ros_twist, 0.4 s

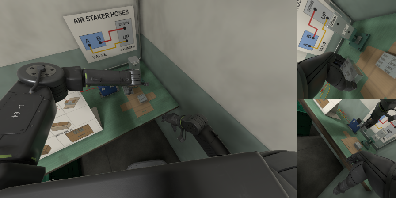R 333 -155 53, 0 0 -100, 79 62 0, 77, tips 13 -5 105, 18 84 106, 3 84 106, -10 84 102, -23 82 89. L 572 66 125, -5 25 -97, -98 -20 0, 56, tips 13 -6 105, 18 -75 105, 2 -75 105, -10 -75 102, -23 -71 92. Base. Camera 125 -10 639, 57 -7 -82, -12 -99 0

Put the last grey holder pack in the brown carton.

right_twist: {linear: {x: 0.000, y: -0.002, z: 0.000}, angular: {x: 0.01, y: 0.00, z: 0.00}}
right_gripper: {position: 0.077}
right_thumb: {thumb_x: 0.000, thumb_y: 0.000, thumb_z: 0.000}
right_index: {index_x: 0.000, index_y: 0.000, index_z: 0.000}
right_middle: {middle_x: 0.000, middle_y: 0.000, middle_z: 0.000}
right_ring: {ring_x: 0.000, ring_y: 0.000, ring_z: 0.000}
right_little: {little_x: 0.000, little_y: 0.000, little_z: 0.000}
left_twist: {linear: {x: -0.036, y: -0.053, z: -0.151}, angular: {x: -0.09, y: -0.03, z: 0.23}}
left_gripper: {position: 0.042}
left_thumb: {thumb_x: 0.000, thumb_y: 0.000, thumb_z: 0.000}
left_index: {index_x: 0.000, index_y: 0.000, index_z: 0.000}
left_middle: {middle_x: 0.000, middle_y: 0.000, middle_z: 0.000}
left_ring: {ring_x: 0.000, ring_y: 0.000, ring_z: 0.000}
left_little: {little_x: 0.000, little_y: 0.000, little_z: 0.000}
cmd_vel: {linear: {x: 0.000, y: 0.000}, angular: {z: 0.000}}
